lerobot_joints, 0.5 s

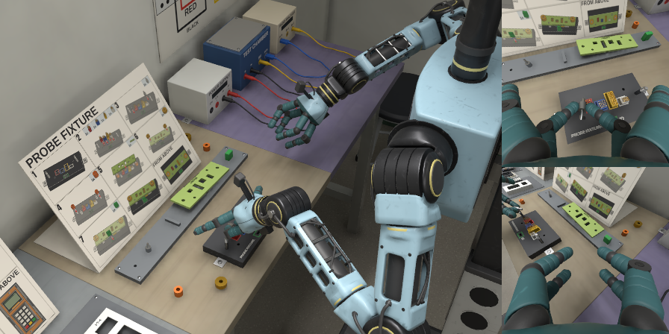R joints 49 65 -78 126 38 -27 117, 456 -84 113, 52 63 -57, 77 -64 0, 33, tips 19 -25 131, 19 24 131, -19 29 129, -19 -30 129. L joints -23 30 -5 139 17 -62 102, 431 204 88, 71 -20 -68, -28 -96 -1, 112, tips 19 92 115, 19 -91 115, -19 -17 131, -19 8 128. Torso joints 709. Base. Camera -65 999 1080, 36 -65 -67, -87 -49 0
{"right_j1.pos": 49.0, "right_j2.pos": 65.2, "right_j3.pos": -78.5, "right_j4.pos": 126.3, "right_j5.pos": 38.4, "right_j6.pos": -26.7, "right_j7.pos": 117.3, "right_grip.pos": 29, "right_thumb_x.pos": 18.6, "right_thumb_y.pos": -24.6, "right_thumb_z.pos": 131.1, "right_index_x.pos": 18.6, "right_index_y.pos": 24.5, "right_index_z.pos": 131.2, "right_middle_x.pos": -18.6, "right_middle_y.pos": 29.2, "right_middle_z.pos": 129.1, "right_ring_x.pos": -18.6, "right_ring_y.pos": -30.1, "right_ring_z.pos": 128.8, "left_j1.pos": -22.8, "left_j2.pos": 30.5, "left_j3.pos": -5.5, "left_j4.pos": 138.5, "left_j5.pos": 17.3, "left_j6.pos": -61.6, "left_j7.pos": 101.7, "left_grip.pos": 100, "left_thumb_x.pos": 18.6, "left_thumb_y.pos": 92.1, "left_thumb_z.pos": 115.2, "left_index_x.pos": 18.6, "left_index_y.pos": -91.5, "left_index_z.pos": 115.2, "left_middle_x.pos": -18.6, "left_middle_y.pos": -17.0, "left_middle_z.pos": 130.5, "left_ring_x.pos": -18.6, "left_ring_y.pos": 7.9, "left_ring_z.pos": 127.6, "t1.pos": 709.4, "forward.pos": 0.0, "left.pos": 0.0, "turn_left.pos": 0.0}

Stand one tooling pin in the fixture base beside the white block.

{"right_j1.pos": 48.9, "right_j2.pos": 65.3, "right_j3.pos": -78.4, "right_j4.pos": 126.5, "right_j5.pos": 38.3, "right_j6.pos": -26.6, "right_j7.pos": 117.4, "right_grip.pos": 29, "right_thumb_x.pos": 18.6, "right_thumb_y.pos": -24.7, "right_thumb_z.pos": 131.1, "right_index_x.pos": 18.6, "right_index_y.pos": 23.5, "right_index_z.pos": 131.2, "right_middle_x.pos": -18.6, "right_middle_y.pos": 29.5, "right_middle_z.pos": 129.1, "right_ring_x.pos": -18.6, "right_ring_y.pos": -30.6, "right_ring_z.pos": 128.3, "left_j1.pos": 22.0, "left_j2.pos": 15.2, "left_j3.pos": -25.2, "left_j4.pos": 111.2, "left_j5.pos": 19.0, "left_j6.pos": -111.7, "left_j7.pos": 108.3, "left_grip.pos": 100, "left_thumb_x.pos": 18.6, "left_thumb_y.pos": 91.8, "left_thumb_z.pos": 115.6, "left_index_x.pos": 18.6, "left_index_y.pos": -91.9, "left_index_z.pos": 114.8, "left_middle_x.pos": -18.6, "left_middle_y.pos": -10.7, "left_middle_z.pos": 129.0, "left_ring_x.pos": -18.6, "left_ring_y.pos": 2.9, "left_ring_z.pos": 125.7, "t1.pos": 709.6, "forward.pos": -0.1, "left.pos": 0.0, "turn_left.pos": 0.0}
